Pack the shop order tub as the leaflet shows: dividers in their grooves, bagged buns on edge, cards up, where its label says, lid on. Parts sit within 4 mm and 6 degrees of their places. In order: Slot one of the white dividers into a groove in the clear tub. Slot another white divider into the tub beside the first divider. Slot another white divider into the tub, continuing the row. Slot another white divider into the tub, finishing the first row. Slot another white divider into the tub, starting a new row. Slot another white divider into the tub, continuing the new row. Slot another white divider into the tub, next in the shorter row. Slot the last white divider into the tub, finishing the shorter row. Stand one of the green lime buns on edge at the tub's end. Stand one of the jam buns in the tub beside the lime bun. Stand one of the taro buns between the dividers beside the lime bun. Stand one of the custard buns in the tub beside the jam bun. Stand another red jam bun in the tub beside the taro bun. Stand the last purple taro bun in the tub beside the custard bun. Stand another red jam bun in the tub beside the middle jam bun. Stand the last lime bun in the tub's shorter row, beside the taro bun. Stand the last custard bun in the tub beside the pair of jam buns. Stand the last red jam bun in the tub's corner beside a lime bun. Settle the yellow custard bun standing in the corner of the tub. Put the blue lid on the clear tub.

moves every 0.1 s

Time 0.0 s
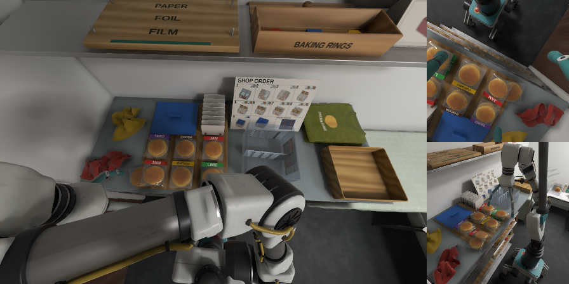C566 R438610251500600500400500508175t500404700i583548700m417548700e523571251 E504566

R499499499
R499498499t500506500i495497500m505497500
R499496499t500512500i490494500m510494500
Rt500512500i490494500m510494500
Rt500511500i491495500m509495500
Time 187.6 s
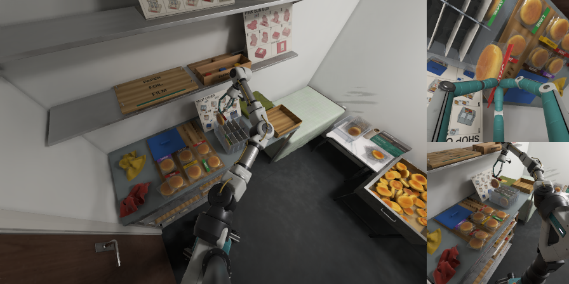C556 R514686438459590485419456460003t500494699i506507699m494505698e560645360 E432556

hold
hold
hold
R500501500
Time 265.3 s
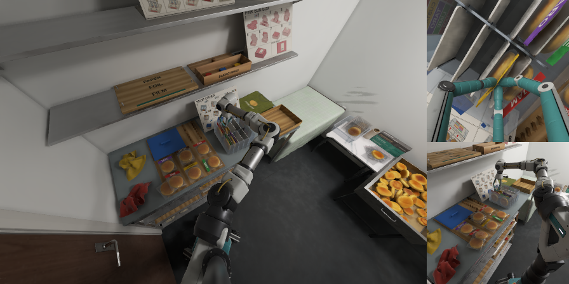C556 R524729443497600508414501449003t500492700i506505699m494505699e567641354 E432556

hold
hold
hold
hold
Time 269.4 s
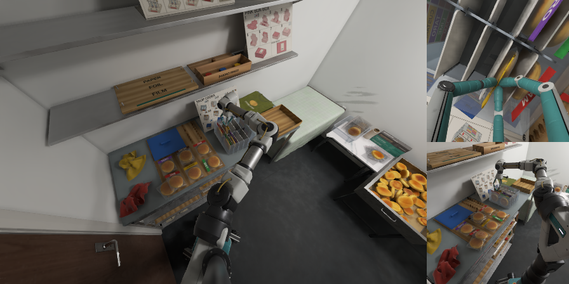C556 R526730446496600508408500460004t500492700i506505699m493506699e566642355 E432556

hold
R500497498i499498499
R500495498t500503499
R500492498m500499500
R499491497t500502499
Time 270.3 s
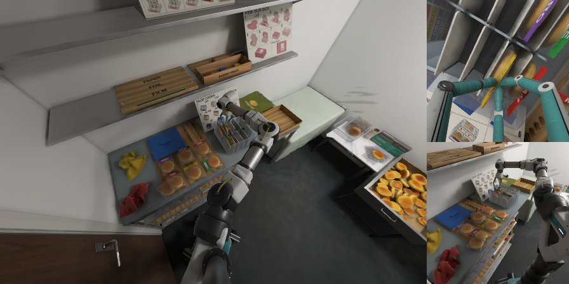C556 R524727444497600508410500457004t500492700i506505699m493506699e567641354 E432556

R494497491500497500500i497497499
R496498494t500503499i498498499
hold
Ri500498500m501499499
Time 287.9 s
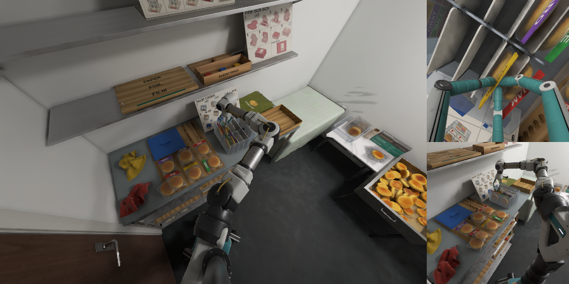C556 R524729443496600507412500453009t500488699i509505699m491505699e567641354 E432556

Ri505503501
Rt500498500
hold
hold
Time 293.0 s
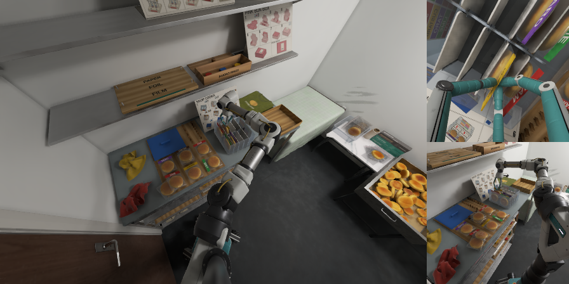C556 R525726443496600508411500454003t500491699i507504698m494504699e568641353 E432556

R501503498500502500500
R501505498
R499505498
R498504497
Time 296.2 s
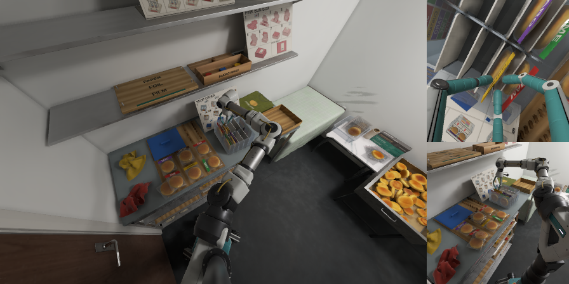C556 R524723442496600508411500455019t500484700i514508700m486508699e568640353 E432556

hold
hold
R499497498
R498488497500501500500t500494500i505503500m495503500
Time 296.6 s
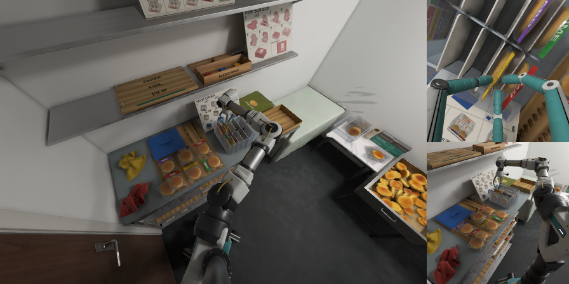C556 R524721442496600508411500455020t500483700i514508700m486508699e568640353 E432556

R497479496500503500500t500489500i510506500m490506500
R493477493500507500500t500485500i514508500m486508500
R488481490500512501500t500484500i515509500m485509500
R483489487499517501500t500483500i515509500m485509500
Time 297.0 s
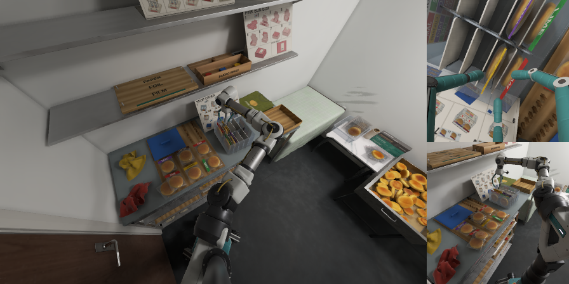C556 R521715440497600508407500464058t500464700i530517700m469518700e569638352 E432556

R480495484499520501500t500483500i515509500m485509500e497502503
R479498483499522501500t500487500i512507500m488506500e497505504
R478500482499522502500e497504504
R478500482498523502500
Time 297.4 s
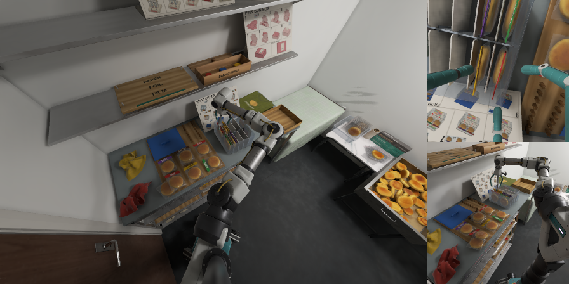C556 R514715435497600508401498489089t500449700i544526700m456525700e569639352 E432556

R477501482498523502500
R476502483498522502500
R476504483499522502500
R475506483499522501500
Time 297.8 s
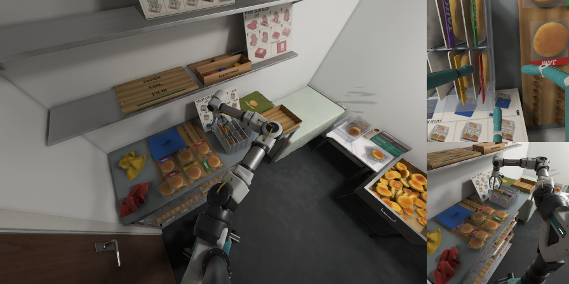C556 R506716429497600507401496516090t500449700i544526700m455525700e568638353 E432556

R474508484498523501500
R473511485498523501500
R472513486498523501500
R471516486498522501500
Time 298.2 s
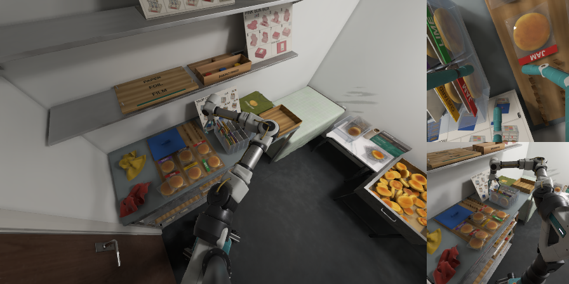C556 R497720425498600505409496542090t500449700i544526700m455525700e565639355 E432556

R469519486498522501500
R467523487498522501500
R466525488498523500500
R465528488498523500500
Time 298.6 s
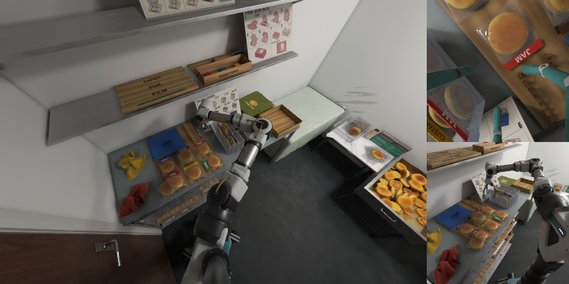C556 R486729421499600503424497564090t500449700i544526700m455525700e559642360 E432556

R464531489498522500500
R464532490498521500500
R466532491498519500500
R470529493498517499500
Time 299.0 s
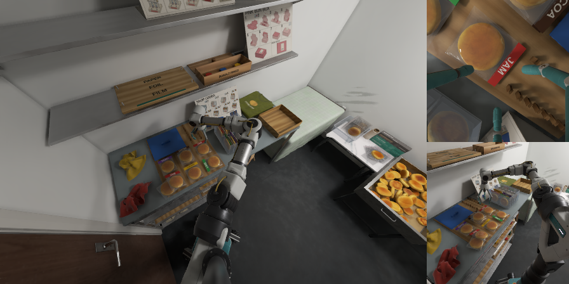C556 R474740418500600500442500581090t500449700i544526700m455525700e550648366 E432556

R475525494499514500500
R484516495499509500500
hold
hold
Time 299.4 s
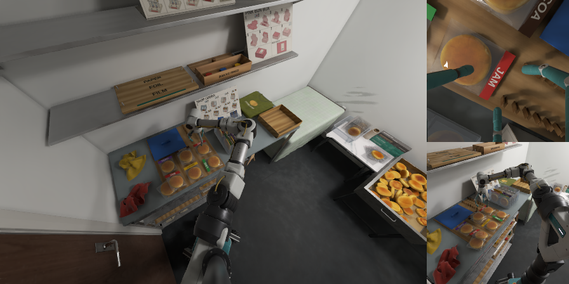C556 R469746417501600499450501587090t500449700i544526700m455525700e545652369 E432556

hold
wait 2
R501498499
R501498500
hold
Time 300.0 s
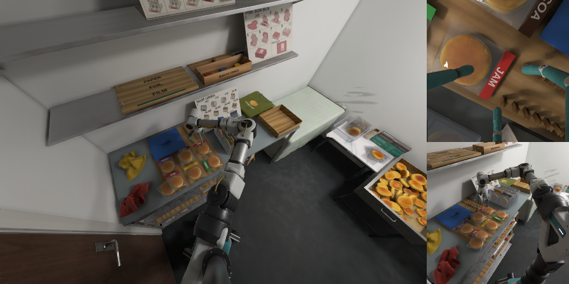C556 R469746417500600499450501587090t500449700i544526700m455525700e545652369 E432556

hold
hold
R501506497502501501500
R501514496504501501500
R501518496
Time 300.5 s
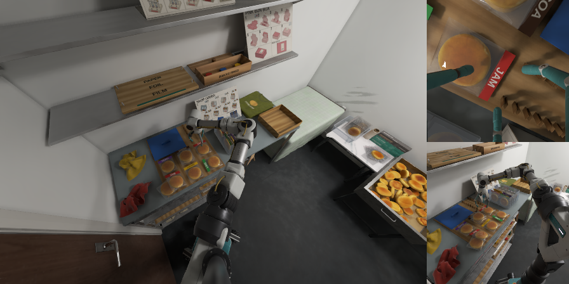C556 R469748417500600501451499587090t500449700i544526700m455525700e545651369 E432556

R501517497
R501513498498500499500
R502508497494500497500
R501506497490500495500
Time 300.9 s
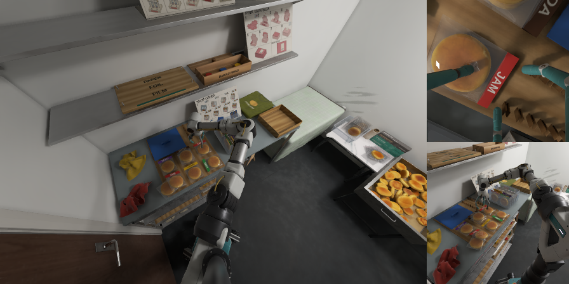C556 R469753417501600500451501587089t500449700i544526700m455525700e544653370 E432556

R501506497488500493500
R501507497488500493500
R501506497489500493500t500498500
R501504497492500495500
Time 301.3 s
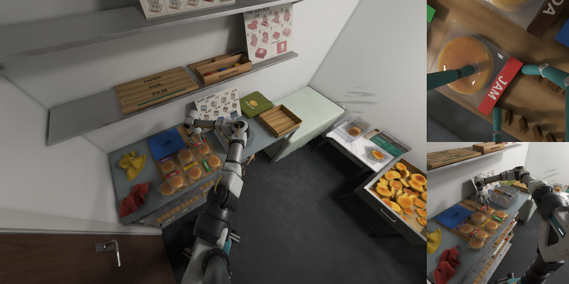C556 R470755415509599485452517586088t500451699i544526700m455525700e536659372 E432556

Rt500497500
R501500497t500496500
hold
Rt500496500
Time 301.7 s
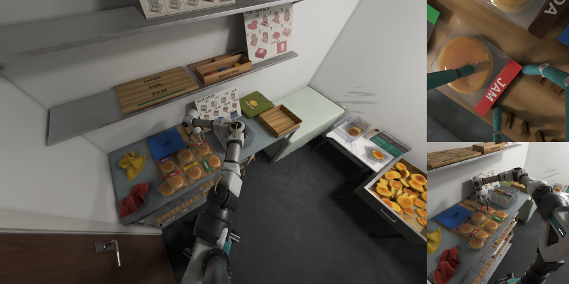C556 R470756415511598481452522585089t500449699i544526700m455525700e533660373 E432556

hold
hold
R501499498
Rt500498501
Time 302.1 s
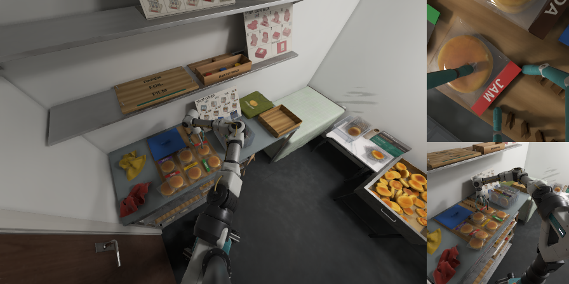C556 R470756414511598481452522585090t500448699i544526700m455525700e533660373 E432556

R501499497502500501500
R502499496
R503499495t500499500
R503500495501500501500
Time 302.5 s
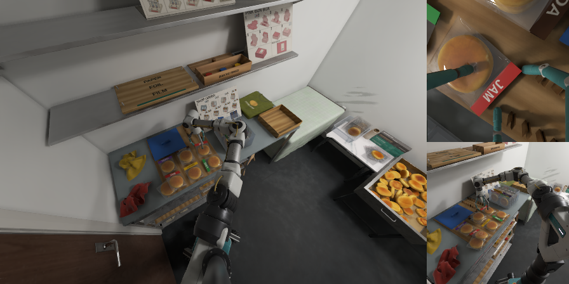C556 R470756414511598483452520585090t500448700i544526700m455525700e534659372 E432556

hold
hold
hold
hold
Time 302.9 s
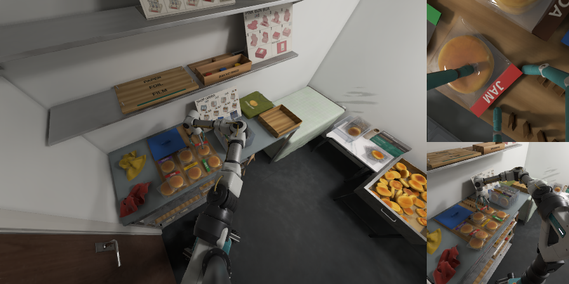C556 R471756414510598483452520585089t500449700i544526700m455525700e535659372 E432556

hold
Rt500497500
hold
hold
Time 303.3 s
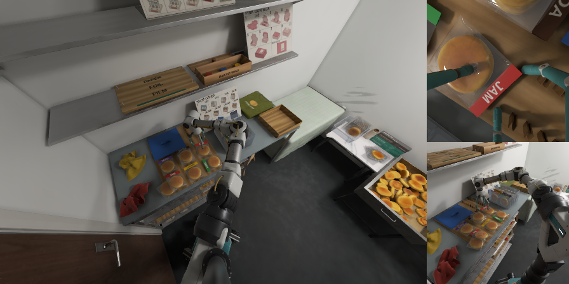C556 R471756414510598483452520585090t500449699i544526700m455525700e535659372 E432556

R501499497501500501500
R501500497502500501500
R502500496
R502500495
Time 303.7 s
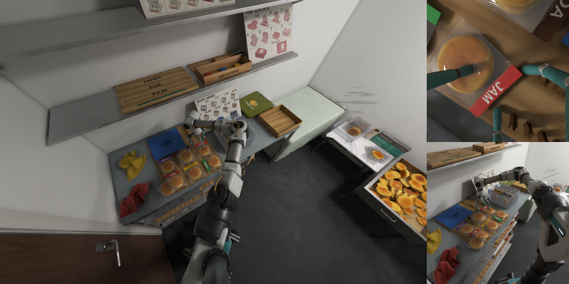C556 R471756413510598484451518585089t500449699i544526700m455525700e536658372 E432556

hold
hold
Rt500496501
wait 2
R505499496495500497500t500505500i495497500m505498500
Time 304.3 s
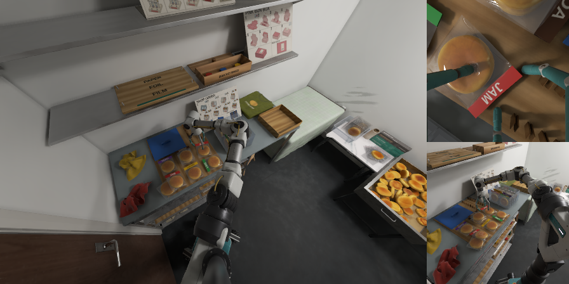C556 R471756413510598484452518585090t500449700i544526700m455525700e537658372 E432556

R509498494489500494500t500511500i491494500m510495500
R507496495484500491500t500512500i490494500m511494500
R503494498482500489500t500512500i489494500m510494500
R499493502481500488500t500512500i489494500m510494500
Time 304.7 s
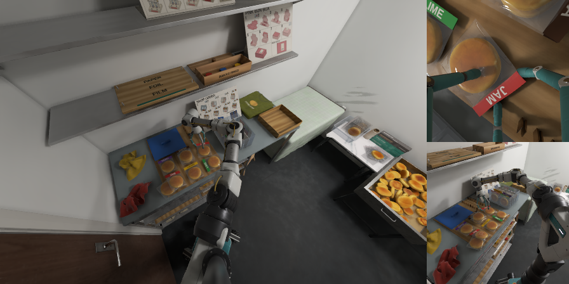C556 R473755411517594472453533582067t500462700i535520700m465520700e528663374 E432556

R496495504481500489500t500513500i489494500m511494500e431529505
R496497505485500491500t500513500i489493500m511494500
R496498504490500494500t500513500i488493500m511494500
R498499502t500513500i488493500m511494500
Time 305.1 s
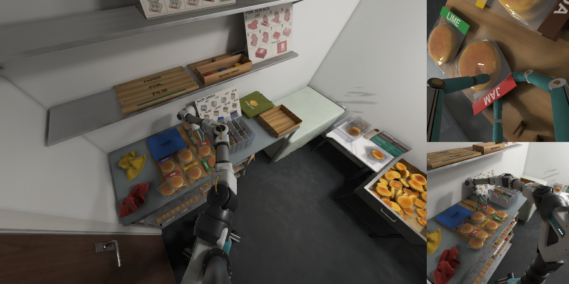C556 R473753412527583452459556572031t500481700i520512700m480512700e510671375 E432556

R499500501t500507500i488493499m511493500
R500500500500499499500t500506500i493496499m510494500
Rt500505499i494496499m506496499
Ri495497498m504497498
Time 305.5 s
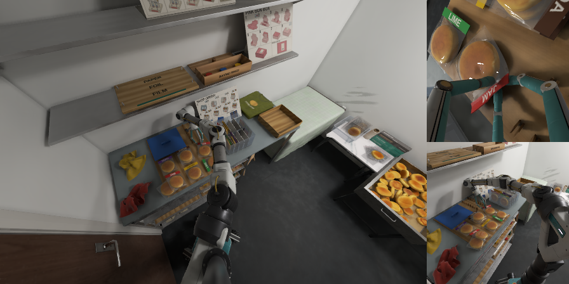C556 R473754413529582450460557571012t500488700i511507700m490506700e505672375 E432556

R501497497t500507498i492495497m506496497
R502490495
R503480493501500501500
R505468490503500502500
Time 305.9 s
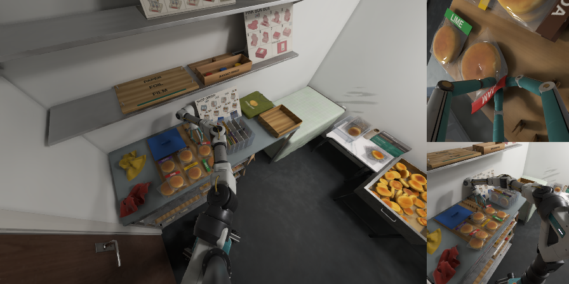C556 R473751412529582451459557571005t500491700i507505699m494506698e508671375 E432556

R507460488505500505500i495496498
R509459486509500508500
R509463484512500511500
R509466483514500513500
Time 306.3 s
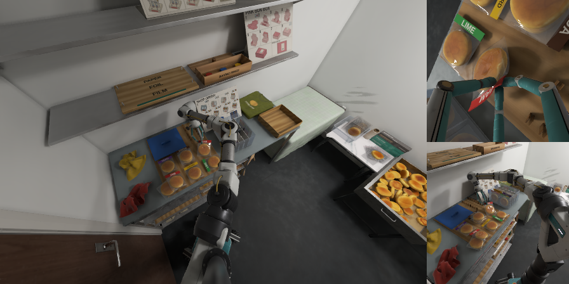C556 R475739409523588459455547576004t500490700i507505699m495505698e525662374 E432556

R509468482515500514500
R511468482516499515500
R513466482516497515500
R517461484514494515500
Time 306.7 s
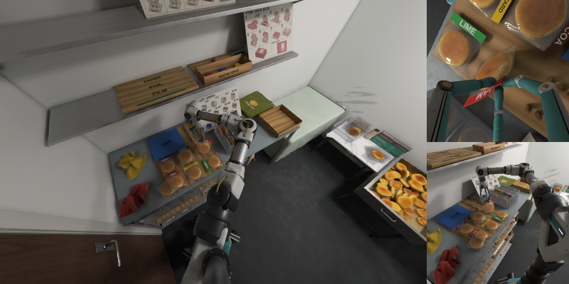C556 R477729405508597478448523582004t500490700i506505699m495505698e547650368 E432556

R521456486512489513500e552477470
R525452490509485511500
R528451494506481507500
R530451497504479505500
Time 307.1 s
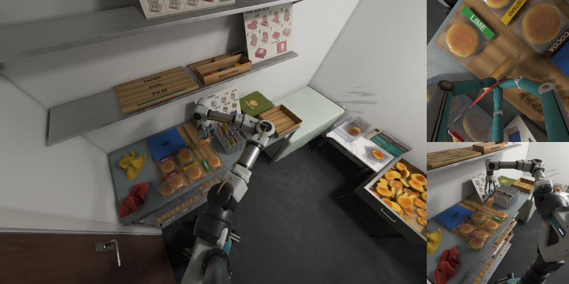C556 R484714403497600491433505575003t500491700i505506699m494504698e563643358 E432556

R530453499503478503500t500505498
R531455500502478502500
R532457501502477501500
R533461502502477501500
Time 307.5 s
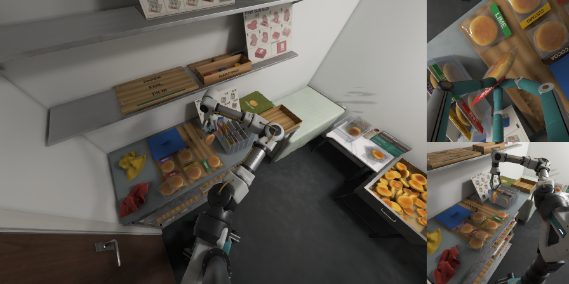C556 R494699403496600493416500555003t500491699i505506699m494504698e570640352 E432556

R534465503502478501500e513489486
R535469504502478501500e513478482
R536473505502478501500e512477482
R537477507503477500500m502498499e511476481
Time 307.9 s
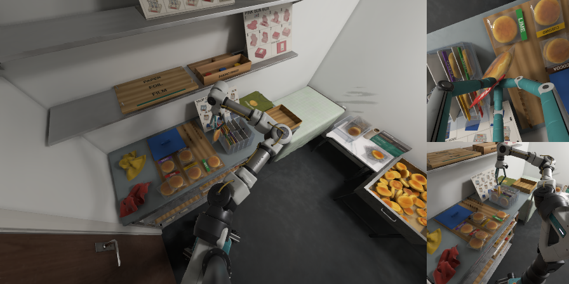C556 R506689405496600495405497531003t500491699i506506699m495504698e575635346 E432556

R539481508503477500500e510482483
R541485509503477499500e510485483
R542489510502478499500i497497499e508484483
R543494511502478499500e508489485
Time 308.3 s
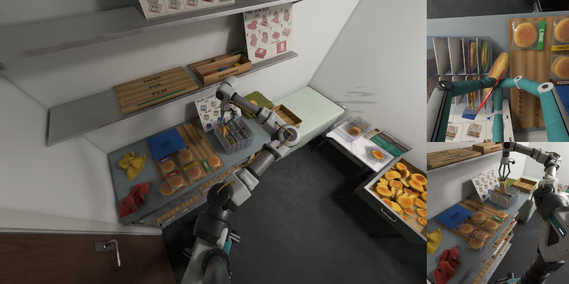C556 R520683408497600497400497504002t500492699i505504698m494504698e579629339 E432556

R544497512502478499500e508496488
R545501514503477499500
R545503514503478499500
R542505513502479498500
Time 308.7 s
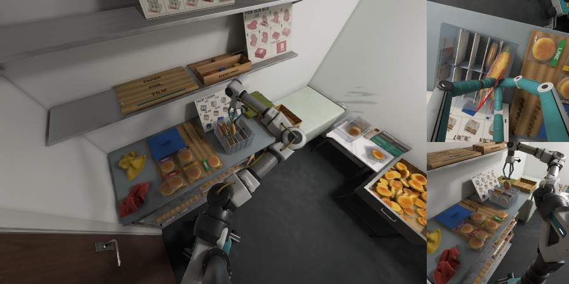C556 R535684413498600499403498477001t500492699i505504699m494505698e582628335 E432556

R537504511502482498500
R529504509501485498500
R522502507501489499500
R513500504
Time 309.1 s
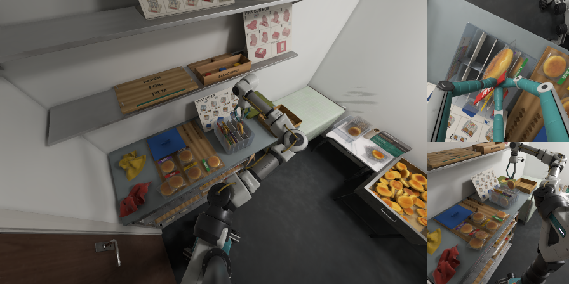C556 R547685417499600500409499459002t500492699i504504699m494505698e583630333 E432556

R506499501501497499500
R501499499
hold
hold
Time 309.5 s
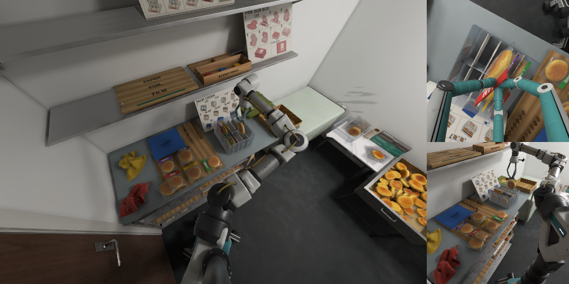C556 R548686418500600500410500457002t500492699i504505699m494505698e584630333 E432556

hold
hold
R497499498
hold
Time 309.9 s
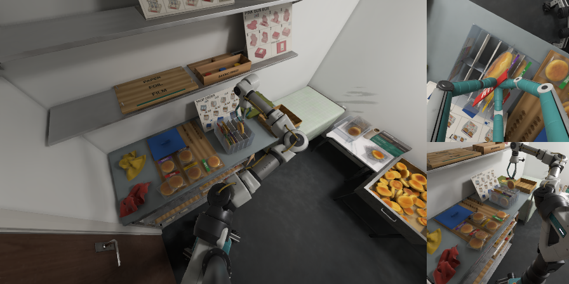C556 R548686418500600500410500457002t500492699i503505699m493505698e584630332 E432556

hold
hold
hold
hold
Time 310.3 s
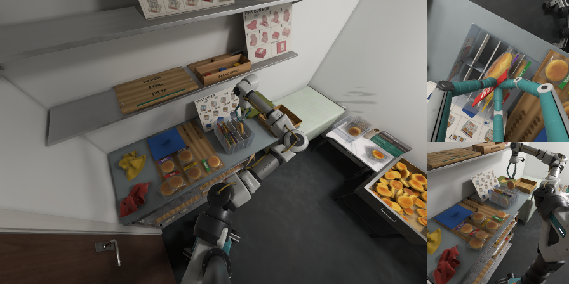C556 R548686417500600500410500457002t500491699i503505698m493505698e584630333 E432556

hold
R499498499500500501500
R499499500500499501500
R498502501500495500500t500504499i500497499m503498499
